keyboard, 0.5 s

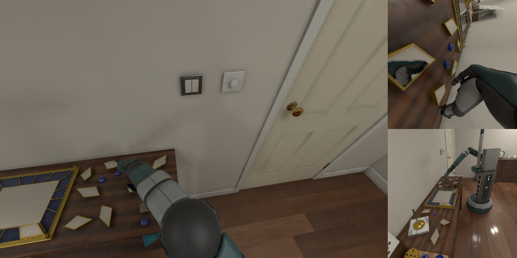R -297 675 414, 9 76 64, -99 0 13, 39, tips 15 10 124, 15 84 126, 6 44 74. Base. Head 57 46. Camera 1514, 0 72 70, 100 0 0

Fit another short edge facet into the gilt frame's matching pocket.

> f6 w1
